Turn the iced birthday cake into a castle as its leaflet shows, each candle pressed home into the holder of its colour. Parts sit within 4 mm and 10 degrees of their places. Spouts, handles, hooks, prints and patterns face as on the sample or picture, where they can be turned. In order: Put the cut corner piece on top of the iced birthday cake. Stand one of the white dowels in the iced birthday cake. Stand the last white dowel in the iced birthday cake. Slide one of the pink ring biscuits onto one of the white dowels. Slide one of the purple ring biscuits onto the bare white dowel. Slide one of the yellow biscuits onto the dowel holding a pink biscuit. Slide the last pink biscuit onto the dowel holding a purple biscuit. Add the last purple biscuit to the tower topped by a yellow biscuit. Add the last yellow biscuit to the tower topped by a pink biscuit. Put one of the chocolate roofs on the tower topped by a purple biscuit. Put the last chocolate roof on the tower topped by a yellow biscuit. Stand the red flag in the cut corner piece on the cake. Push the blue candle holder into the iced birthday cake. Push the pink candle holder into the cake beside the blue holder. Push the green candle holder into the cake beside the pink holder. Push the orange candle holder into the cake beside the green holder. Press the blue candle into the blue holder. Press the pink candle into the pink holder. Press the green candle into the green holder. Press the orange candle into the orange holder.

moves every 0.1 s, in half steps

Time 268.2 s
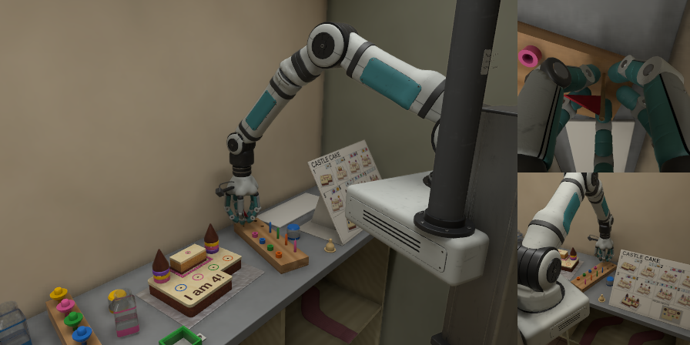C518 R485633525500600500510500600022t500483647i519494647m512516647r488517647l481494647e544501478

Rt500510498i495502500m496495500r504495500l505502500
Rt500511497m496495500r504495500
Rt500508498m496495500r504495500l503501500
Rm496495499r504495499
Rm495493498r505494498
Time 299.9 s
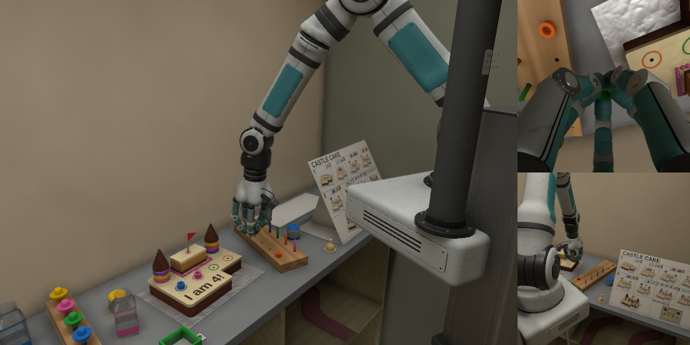C518 R491619476494600504410492543013t500491646i511497647m510513646r489514647l488496646e553475450

R420508437499516502500
R422514438499516502500i480505487l517508489
R426518442499514502500
R448526458500512500500
R472530475500510500500
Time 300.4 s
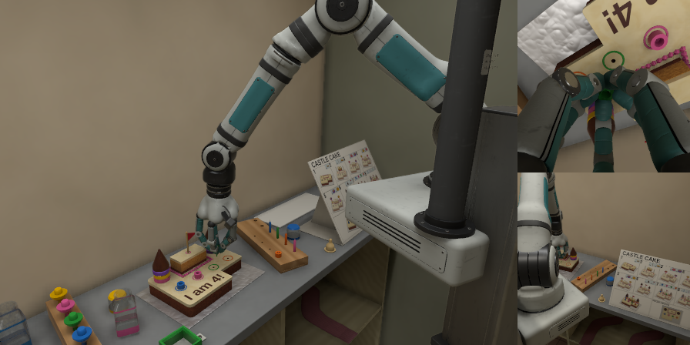C518 R471624461494600505417493556013t500491646i510497647m510513646r489515647l488496646e540485444

R489518490
R499504497
hold
hold
R503502499
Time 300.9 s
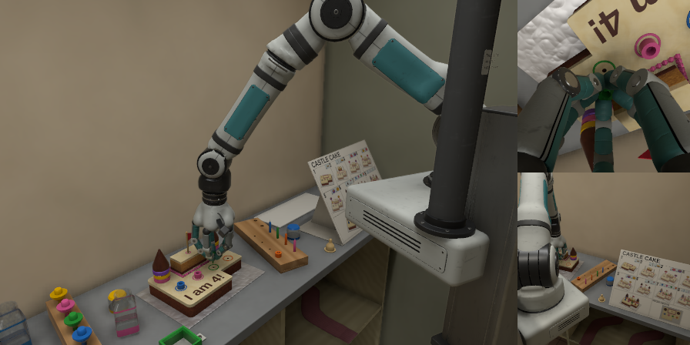C518 R469627460494600505418492557013t500491646i510497647m510513646r489515647l488496646e538487443

R504508497
R504516497
R504520497
R501520498
R500520500499500502500t500510494i480506486
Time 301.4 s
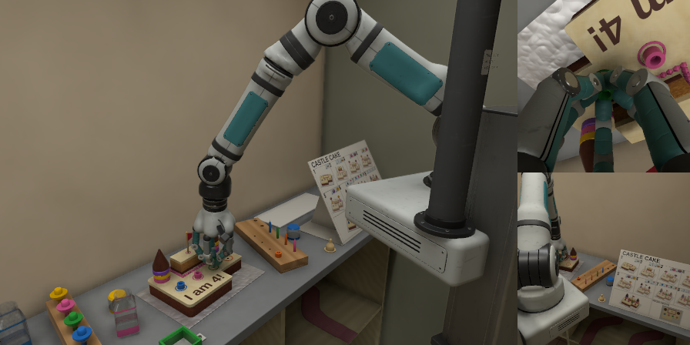C518 R469632459494600505418492557013t500491646i510497647m510513646r489515646l488496646e536489443

R502520501
R503516499
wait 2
R503498499
R503496499
hold
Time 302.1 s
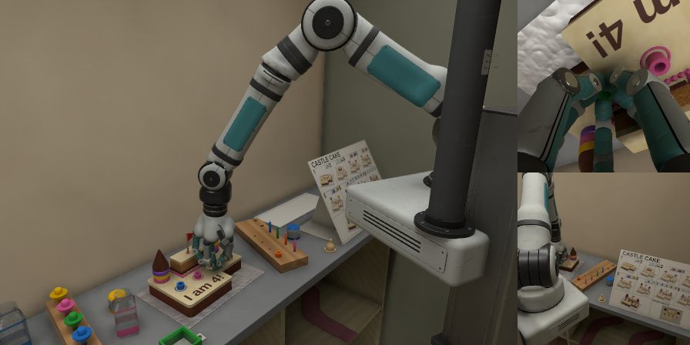C518 R469634459494600504418492557014t500491646i510497646m510514646r489515646l488496646e535491444

R503496499
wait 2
Rt500495500i503499500m502503500r498503500l497499500
hold
Ri503499500l497499500
Rt500495500i503499500m502503500r498503500l497499500
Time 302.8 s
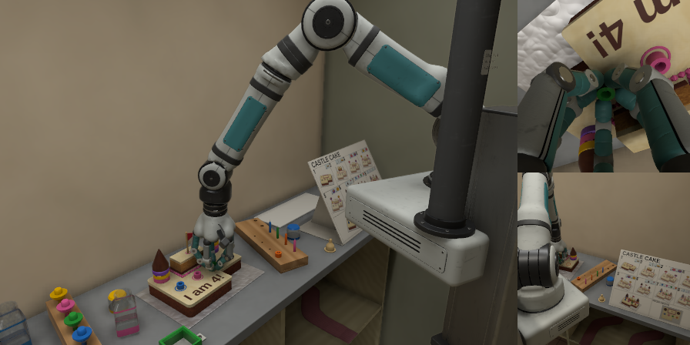C518 R469634459493600504418492557020t500486646i513496647m512516646r487517646l486495646e535491444

Rt500495500i503499500m502503500l497499500
Rt500494501i503499500m503503500r498503500l497499500
Rt500495501i503499500m502502501r498503500l497499500
Rt500495501i503499500l496499500
Rt500494501i503499500l496499500
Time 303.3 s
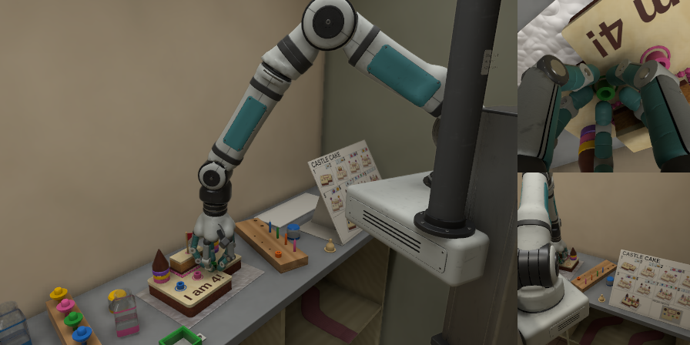C518 R469634459493600504418492557031t500479646i517494646m515520646r484521646l482493646e535491444

Rt500494501i504499500
hold
Rt500498501
R503498499t500502501
Rt500505500
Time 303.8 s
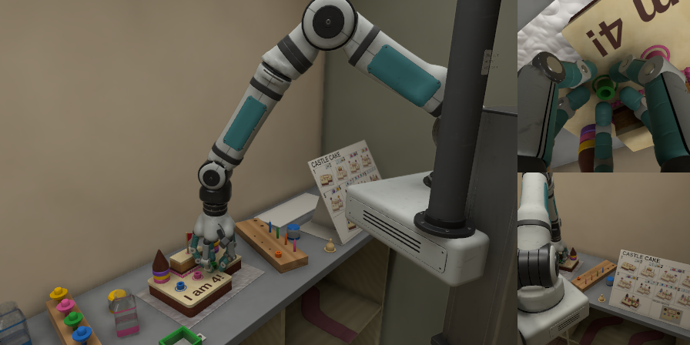C518 R469634459493600504418492557034t500476647i521493646m515520647r484521646l479493646e535491444

Rt500506500
R502498501t500506499
hold
Rt500499499
Rt500496500
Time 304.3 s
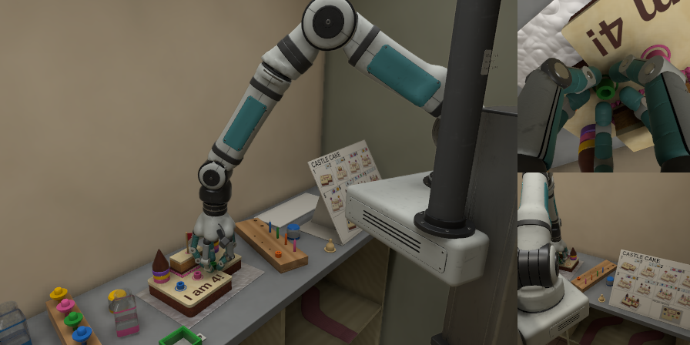C518 R469634459493600504418492557030t500482646i521493646m515520647r484521646l479493646e535491444

R503494499t500495500m498498500r503497500
R509482500500498500500t500497501
R520470506500496500500
R545472518499494497500
R568482530499492497500
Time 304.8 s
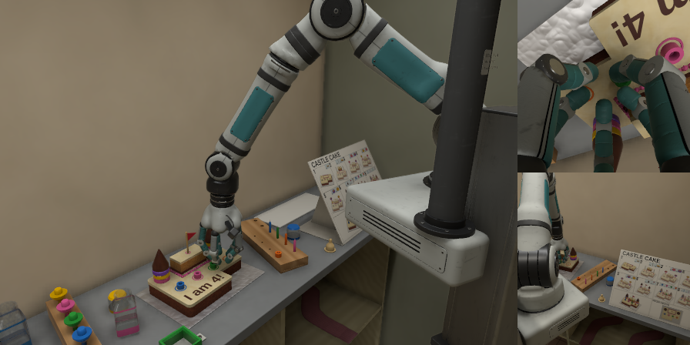C518 R476629462494600504416493554028t500478647i521493646m513518647r487518646l479493646e539486445

R583492535497488496500
R588496538497488496500
R590498539498488495500
R588498538498488495500
R587498536498488495500
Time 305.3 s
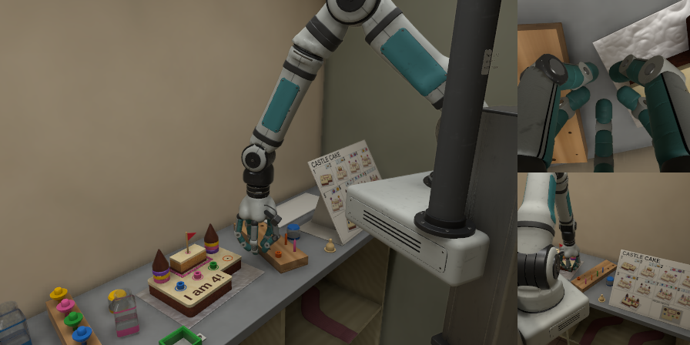C518 R499629473498600501411498545028t500478647i521493646m513518647r487518646l479493646e549479452

R584500534500490496500
R565504526499492497500
R543510517499494497500
R522508509
hold
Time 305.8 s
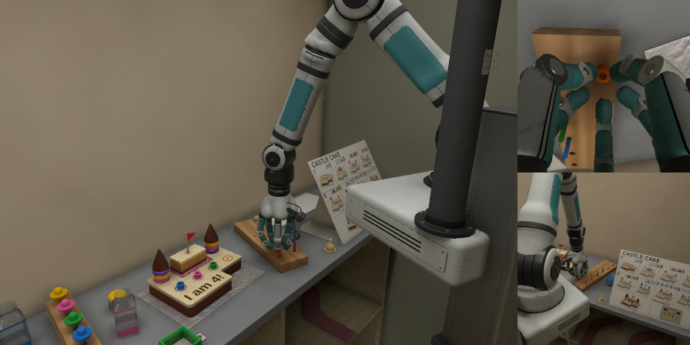C518 R512631478500600500408500539028t500478647i521493646m513518646r487518646l479493646e553477456

hold
hold
R502512501
R501528503
R501532503
R501526503
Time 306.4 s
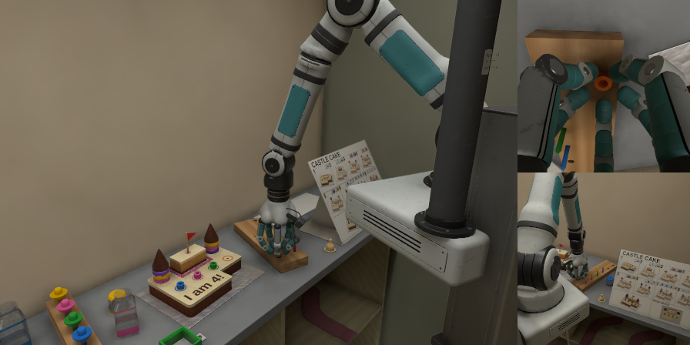C518 R511635479500600500408500539028t500478647i521493646m513518647r487518646l479493646e550480458

R503514499
R504504497
hold
R503498499
Rt500502500i499500500m499499500r501499500l501501500
Rt500505500i495501500m497496500r503496500l504502500
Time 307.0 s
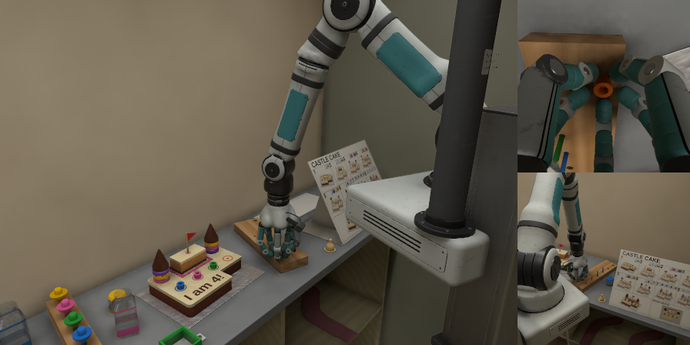C518 R512638479500600500408500539028t500479647i521493646m513518647r487518646l479493646e549482459

Rt500505500
Rt500505500i495502500m497496500r503496500l504501500
Rt500505500i495502500m497496500r503496500l504501500
Rt500505500i495502500m497496500r503496500l504501500
Rt500501500i495502500m498497500r503495500l505501500
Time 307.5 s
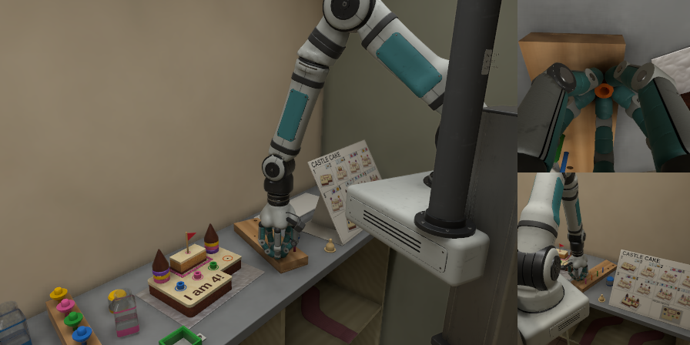C518 R512637479500600500408500539015t500485647i515495647m509513647r490514647l484495647e549482459

Ri500500499m500500499r500500499l505502500
Rt500505498i494502497m497495497r503495497l504501498
Rt500511495i488504493m492489493r507490493l510503494
Rt500514492i482506489m489485489r511485489l515505489
Rt500512493i484506490m490486490r510487490l514504491
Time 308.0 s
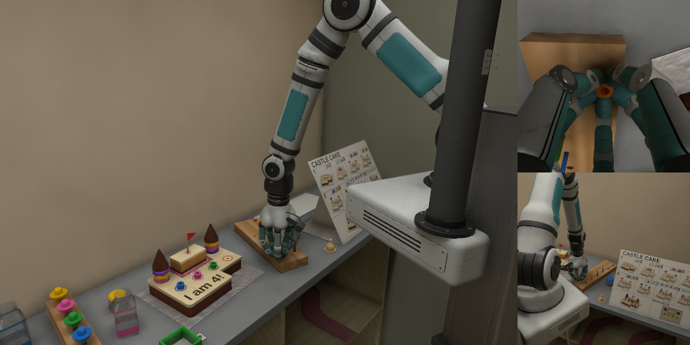C518 R512638479500600500408500539013t500487647i513495647m508512647r491512647l487496646e549482459

Rt500510494i487505492m491488492r509489492l511503493
hold
hold
R503478499
R503456499
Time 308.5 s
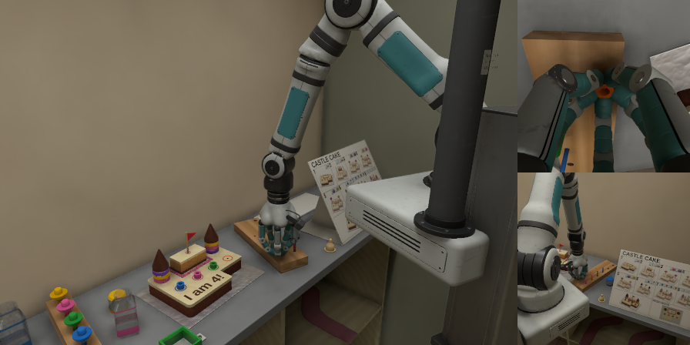C518 R511635479500600500408500539012t500487647i513495647m508512647r491512646l486496646e550481458

R498434499500506500500
R490424497500512500500
R463436490500514500500t500511494i486507492m491487491r511489492l512502493
R432456483500516500500t500510495i487506493m491488492r510490493
R410482479500520500500
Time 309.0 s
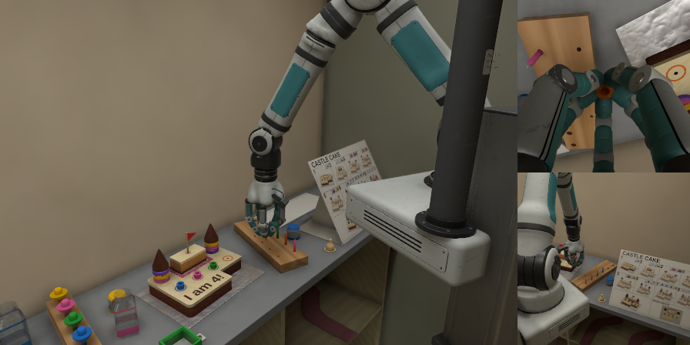C518 R500619476500600500414500550013t500487647i513495647m508512647r491512647l487496646e556473452

R404502478500520500500i487506492
R404514478500520500500t500511494i486507491m491487491r511489492
R412520480499520502500
R438528484499516502500m491486491
R464532491499510502500t500510495i487506492m491487492l511502494
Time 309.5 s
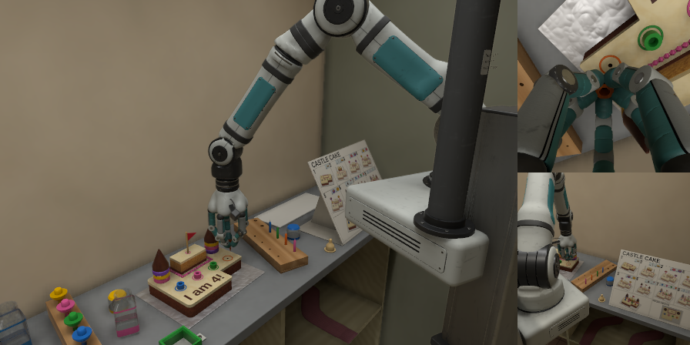C518 R478625471501600500424500565013t500487647i513496647m508512647r491512647l487496646e542484450

R487520495t500511494i485507491m490486490r512488491l513502493
hold
hold
hold
hold
R503504499
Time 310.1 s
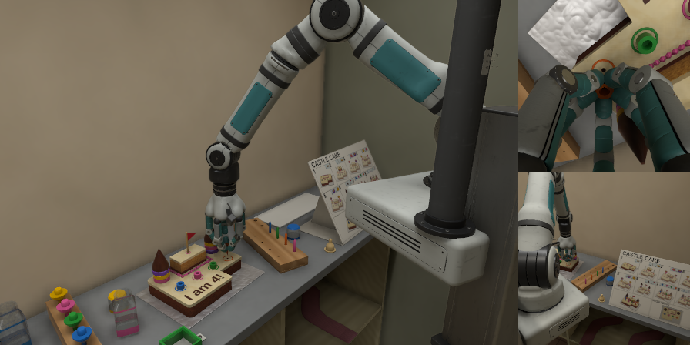C518 R477627471500600500424500565012t500487647i513496647m508512647r491512647l487496646e540487450

R503510499500502500500
R503516499
R503520499
R505520498
R504520500
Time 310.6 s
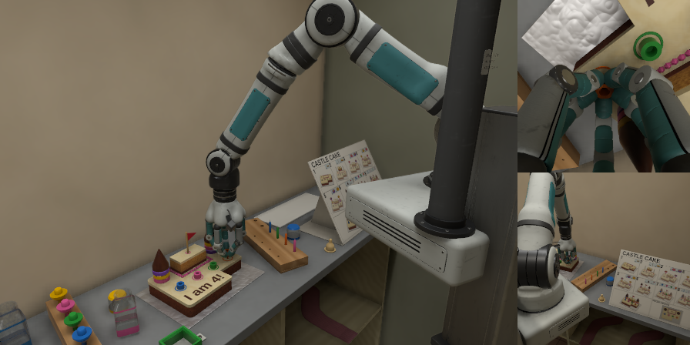C518 R477632471500600500425500566012t500487647i513496647m508512647r491512647l487496646e538490451

R503520499t500512493i484508489m490484489r513487489l515503491
R503516499t500514492i482508488m489483488r514485488l516504490
R503508499
Rt500513492r514486488
R503500499i482509488
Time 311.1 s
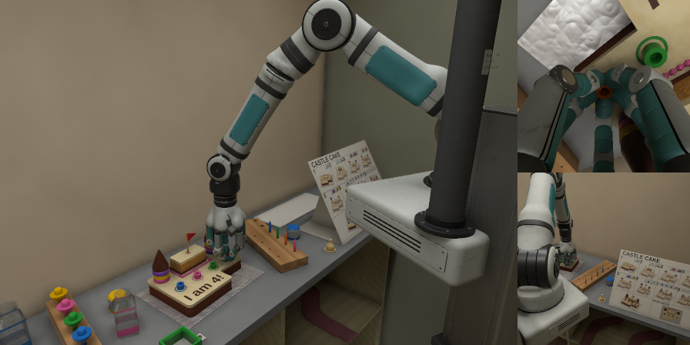C518 R477635471500600500425500566012t500487647i513496647m508512647r491512647l487496646e537491452

R503496499
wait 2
R503496499t500497499i502500500m500500499r500501499l497499500
Rt500495500i503499500m502503500r498503500
Ri503499500l497499500
Rt500495500i503499500m502503500r498503500l497499500
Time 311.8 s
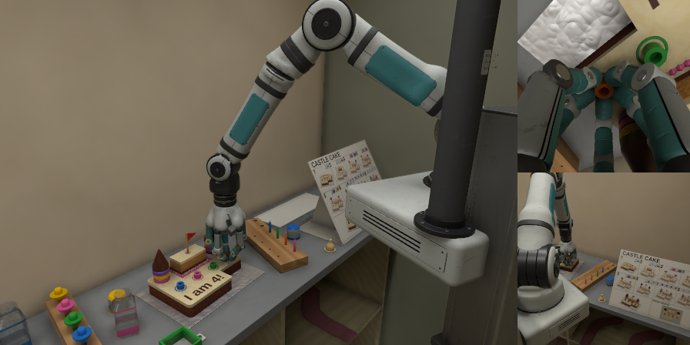C518 R477634471500600500425500566018t500483646i515495647m510514647r489514647l484495646e537491452

Rt500495500i503499500l497499500
Rt500497500i503499500m501501500r499501500
hold
hold
Rr501499500
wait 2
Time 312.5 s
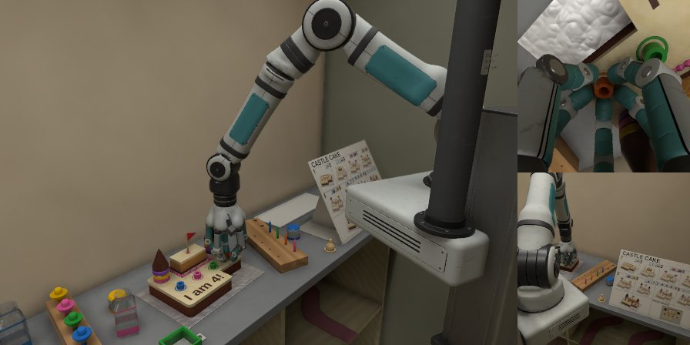C518 R477634471500600500425500566023t500479646i519494647m511516647r489515647l481494646e537491452

R505472503t500499500i502500500m502502500r499502500l498499501
R512448511500498500500
R530444538
R548454565500498500500r499501500
R558470581500496500500
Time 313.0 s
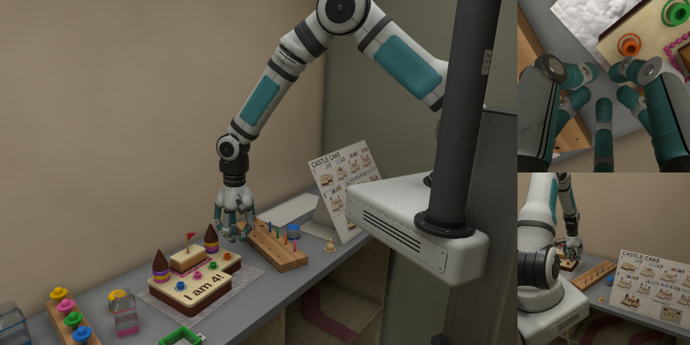C518 R484623481500600500424500565027t500478646i520494647m513517647r488517647l479494647e544484454

R563486588
R565498589500498500500
R564498591502498501500
R565500589503496499500
R562500585
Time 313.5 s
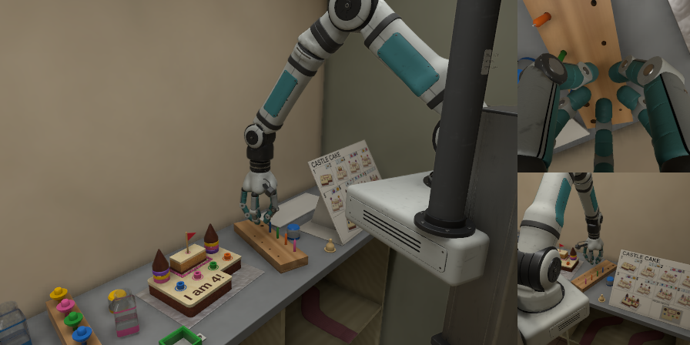C518 R501623506499600500422500562027t500478646i520494647m513517647r487517647l479494647e553482466

R550508568501498498500
R535512545
R519508521
hold
R503498499
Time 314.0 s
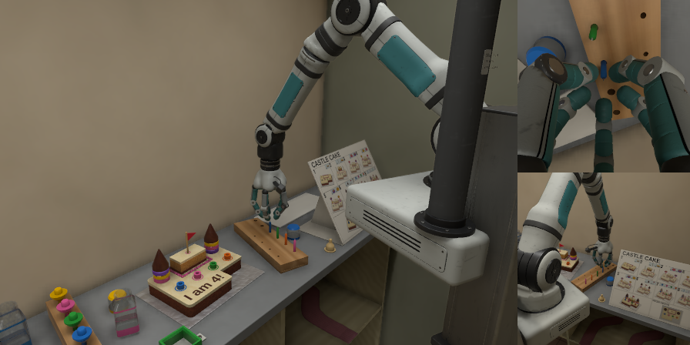C518 R507625515500600500421500562027t500478646i520494647m513517647r487517647l479494647e556483472

hold
R502500501t500501500i498500500m499498500r501499500l502500500
R502514501t500505500i495501500m497496500r503496500l505501500
R501528503
R501534503t500505500i495502500m496496500r503496500l505502500
R502532501t500505500i495502500m496496500r503496500l505502500
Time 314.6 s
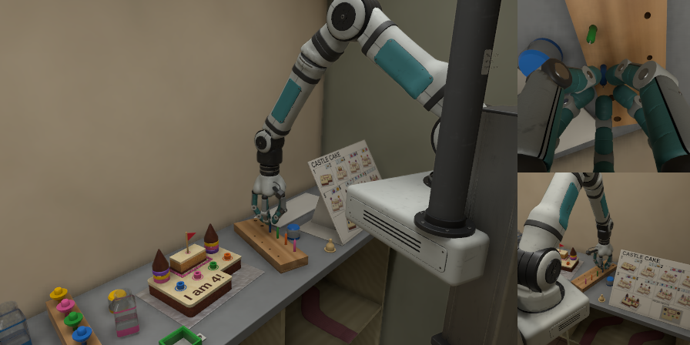C518 R507630516500600500421500562018t500483646i516495647m510514647r490514647l484495647e554487474

R504522497t500505500i495502500m497495500r503496500l505502500
R504510497t500505500i494502500m497495500r503495500l505502500
R503502499t500505500i494502499m497495499r503495499l506502499
Rt500505500i493502500m496495500r504495500l506502500
Rt500506499i492503501m495493501r504494500l507502501
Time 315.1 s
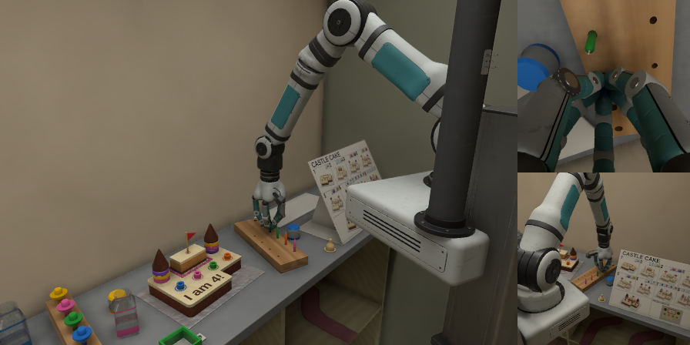C518 R507634516500600500421500562005t500490647i510497648m506508648r493509648l490497648e552489475

Rt500502498i493502499m496495499r503497498l505501498
Rt500506495i489503491m493491491r506491492l511503492
R503498499t500511492i483505485m490486485r510486487l517506486
R503480499t500511494i485506487m491487488r509488490
R501458498t500509495m491488490l515506489
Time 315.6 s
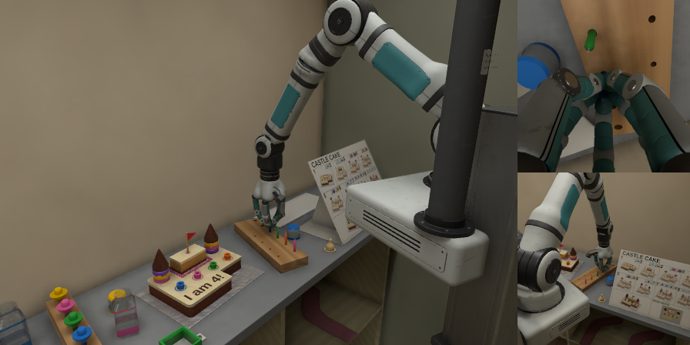C518 R507632516500600500421500562002t500491646i508497647m505507647r495507646l491497647e553488475

R500442496t500509495
R497438489i484505489l515505490
R480452465m490487490r509487491l516505490
R459472439
R447484424t500510495m490487489r509487490l517505489
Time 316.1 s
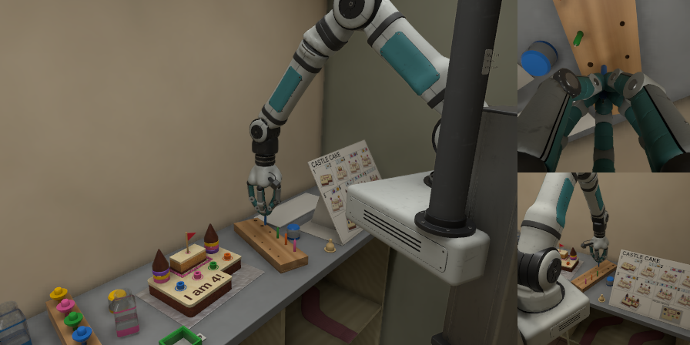C518 R502620508500600500421500562002t500491646i508497647m505507647r494508647l491497647e555480467

R443488417i483506489
R443490415t500510494i483506488m489486488r509486489l517506488
R442490415
R442490416
R442490416
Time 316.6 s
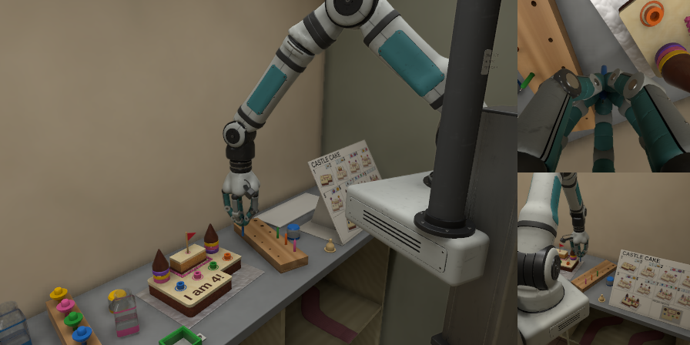C518 R485617486500600501421500562002t500491646i508498647m505507647r494507646l491497647e549480455

R444492416
R442490415
R442490415
R442490416
R442490416
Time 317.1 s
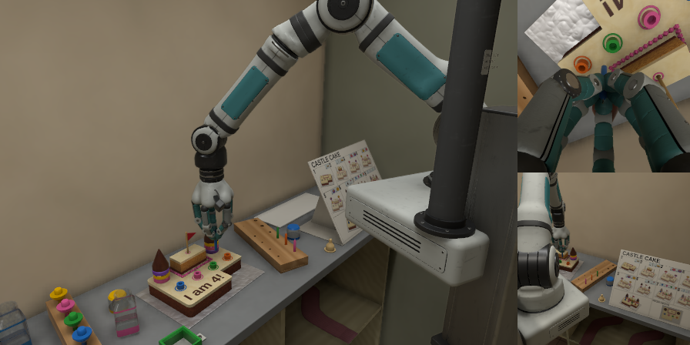C518 R468615462501600501421500562002t500491646i508498647m505507647r494507646l491497647e542483444

R442492416
R444492416
R447492419
R457500435
R473508457
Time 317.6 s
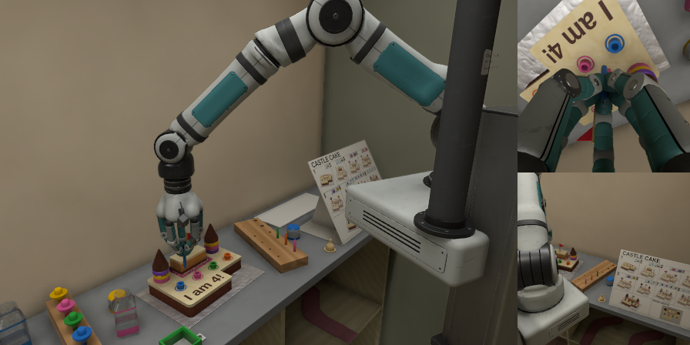C518 R453614441501600501421500562002t500491646i508498647m505507647r494507646l491497647e534490435

R488506480
hold
hold
R504496500499498502500
R503498499
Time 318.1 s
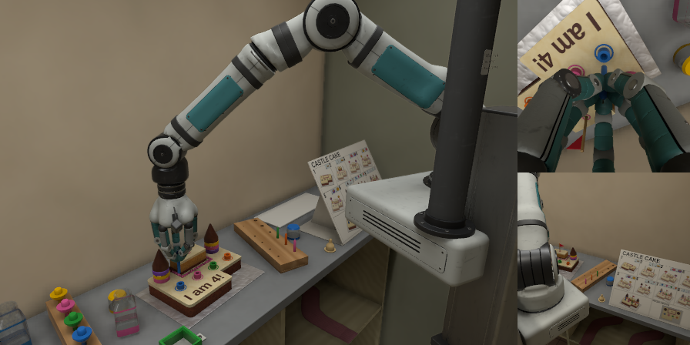C518 R451615438500600500421500561002t500491646i508498647m505507647r494507646l491497647e533491433

hold
hold
hold
R503508499
R504520500500502500500
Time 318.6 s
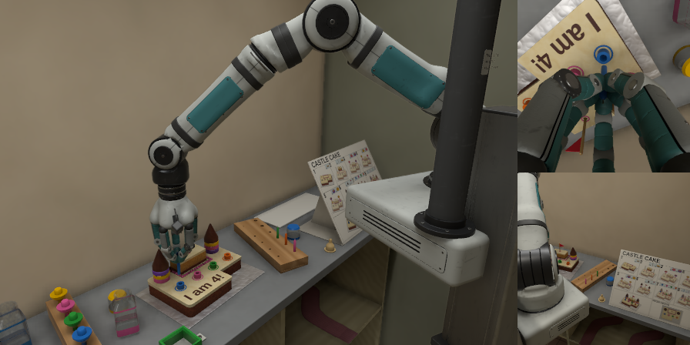C518 R451617438500600500421500561002t500491646i508498647m505507647r494507646l491497647e533492434

R503526499
R503526499
R503524499
R502522501
R502518501
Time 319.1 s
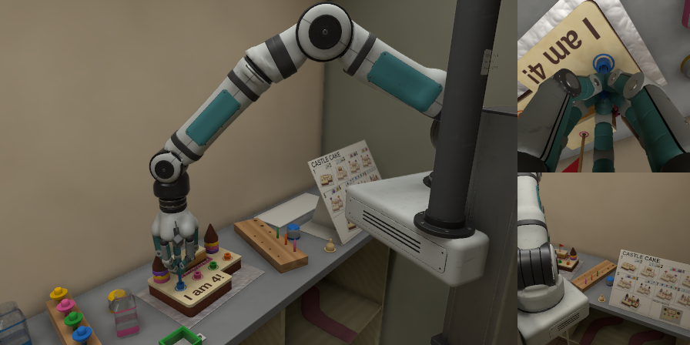C518 R451624438500600500421500562002t500491646i508498647m505507647r494507646l491497647e530496434

R502512501
hold
hold
R503500499t500507496i486504491m491490492r507490493l513505492
R503496499t500502499i495501498m497496498r502496498l505502498
Rt500499500i501500500m501500500r499500500l499500500
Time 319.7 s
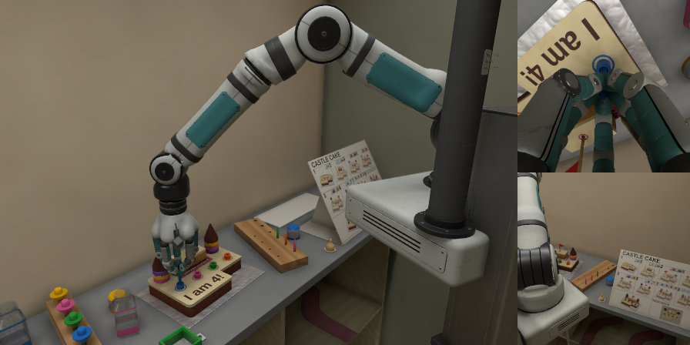C518 R451625438500600500421500562003t500491646i509497647m506508647r494508647l490497647e530496434

hold
Rm500500499r500500499
R503494499t500499499i500500499m500501499r500501499l500500499
R503474499500504500500t500497499i502499499m501502499r498502499l498499499
R504448500500508500500t500492500i508497499m504506499r496506500l493498499
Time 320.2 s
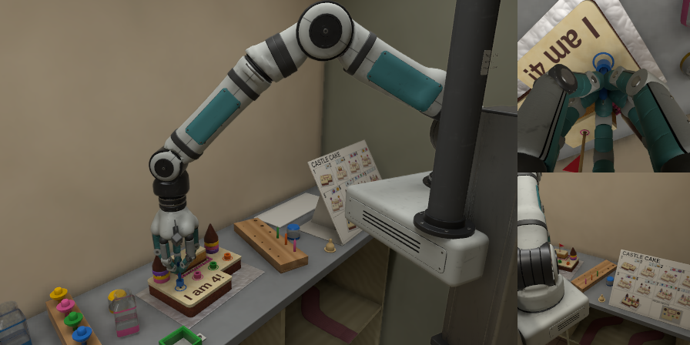C518 R451621438500600500423500563008t500488645i511497647m507509646r492510646l488496646e531495434

R512424506500512500500t500489500i511496499m506509499r494509500l489496499
R527418514500516500500t500492501i509497500m505508500r495507500l491497500
R550438530500518500500m503505501r497504501l495498501
R574468544500518500500
R586494555500518500500
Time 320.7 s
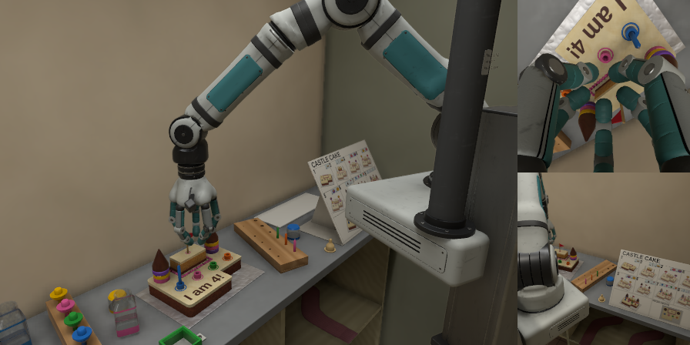C518 R463606446499600500433500574028t500478646i520493646m512518646r487518647l479493647e542481436

R589510554500518500500
R589520554501518498500
R589522554501518498500
R589522554500518500500
R589522554500518500500
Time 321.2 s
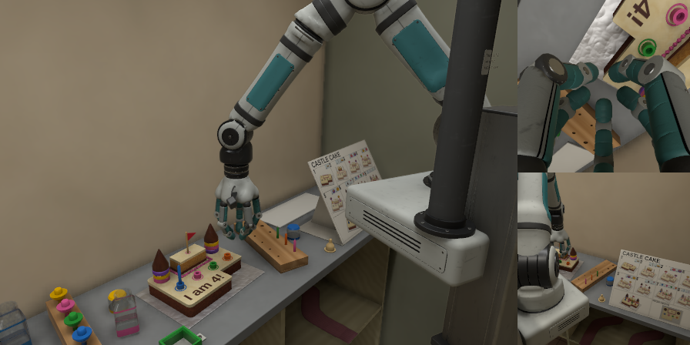C518 R487612462499600500447500585028t500478647i521493646m513518647r487518647l479493647e552474443

R589524554501518498500
R589522554501518498500
R589522554500518500500
R589522554500518500500
R589524554501518498500
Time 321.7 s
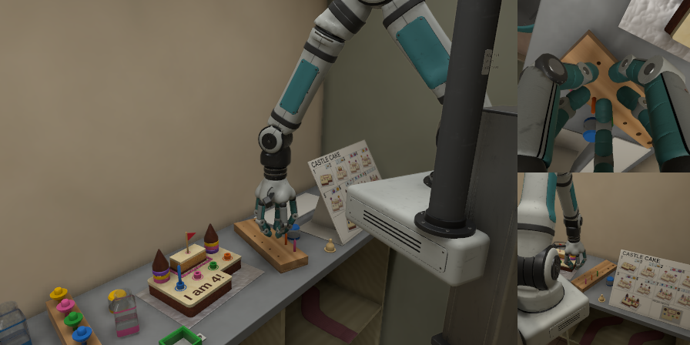C518 R511619477500600499463501593028t500478647i521493646m513518647r487518647l479493647e560471451

R584524552503518499500
R565524540502516501500
R544522524500510500500
R523514512501504498500
hold
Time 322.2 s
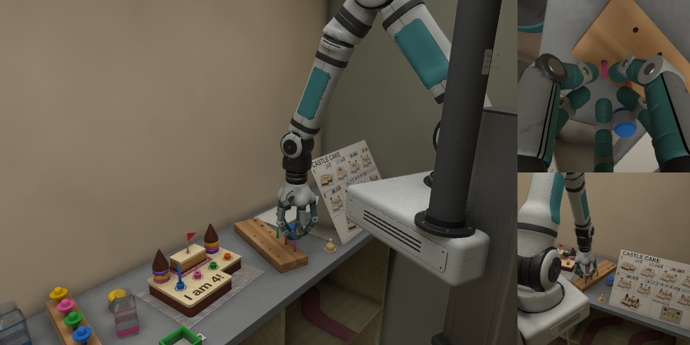C518 R524625485500600500472500596028t500478647i521493646m513518647r487518647l479493647e563471458

hold
hold
R502514501t500502500i499500500m499498500r501498500l502501500
R503530504t500505500i496501500m497496500r503495500l505502500
R504536502r503495500
